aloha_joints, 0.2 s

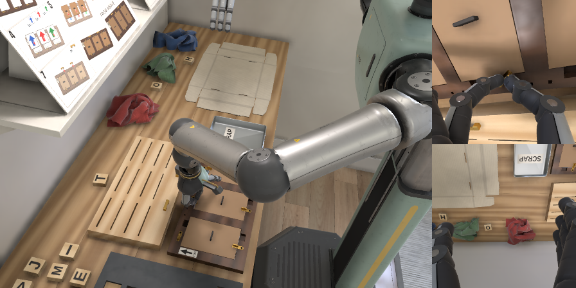R joints 142 36 -134 100 -75 38 52, 529 -279 408, 0 0 -100, 0 100 0, 126, tips 0 -75 145, 23 74 147, 0 74 147, -23 74 147. L joints 75 36 -101 85 -65 1 23, 519 169 36, -9 -19 -98, 42 88 -21, 0, tips 0 9 145, 23 -93 137, 0 -7 147, -23 -92 137. Torso joints 789. Base. Camera 414 912 963, 6 -73 -68, -99 -15 8
[1.316, 0.632, -1.756, 1.491, -1.130, 0.015, 0.399, 0.00, 0.000, 0.009, 0.145, 0.023, -0.093, 0.137, 0.000, -0.007, 0.147, -0.023, -0.092, 0.137, 2.482, 0.632, -2.346, 1.744, -1.310, 0.657, 0.916, 1.00, 0.000, -0.075, 0.145, 0.023, 0.074, 0.147, 0.000, 0.074, 0.147, -0.023, 0.074, 0.147, 0.789, 0.000, 0.000, 0.000]

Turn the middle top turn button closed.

[1.251, 0.683, -1.683, 1.570, -1.104, -0.082, 0.723, 0.00, 0.000, -0.004, 0.139, 0.023, -0.089, 0.139, 0.000, 0.014, 0.136, -0.023, -0.089, 0.139, 2.480, 0.630, -2.347, 1.739, -1.310, 0.658, 0.913, 1.00, 0.000, -0.075, 0.145, 0.023, 0.074, 0.147, 0.000, 0.074, 0.147, -0.023, 0.074, 0.147, 0.789, 0.000, 0.000, -0.001]
